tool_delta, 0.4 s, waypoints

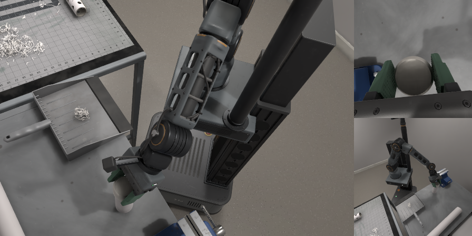R -14 757 256, -50 80 -34, -56 0 83, 56. Camera 906, 13 84 52, 99 -15 0

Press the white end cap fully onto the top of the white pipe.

R498501502500500500516
